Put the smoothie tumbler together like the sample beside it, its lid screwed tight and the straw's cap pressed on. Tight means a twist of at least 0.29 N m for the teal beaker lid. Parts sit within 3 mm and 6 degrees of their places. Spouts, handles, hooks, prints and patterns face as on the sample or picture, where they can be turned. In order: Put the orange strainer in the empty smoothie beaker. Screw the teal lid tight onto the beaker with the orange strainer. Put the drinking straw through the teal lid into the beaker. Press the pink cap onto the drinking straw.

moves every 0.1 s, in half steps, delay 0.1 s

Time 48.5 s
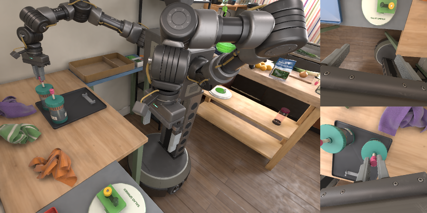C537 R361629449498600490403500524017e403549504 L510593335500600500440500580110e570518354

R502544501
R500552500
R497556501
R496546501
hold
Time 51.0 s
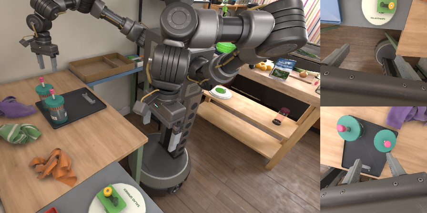C537 R374614452498599490403500524060e405540513 L510592335500600500440500580110e570518354

hold
hold
hold
hold
hold
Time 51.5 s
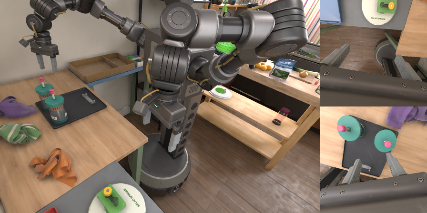C537 R374615452498599490403501524060e405540513 L510592335500600500440500580110e570518354

hold
hold
hold
hold
hold
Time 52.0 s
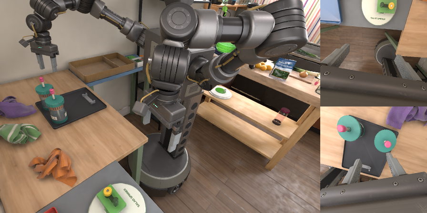C537 R374615452498599490403501524060e405540513 L510592335500600500440500580110e570518354

done
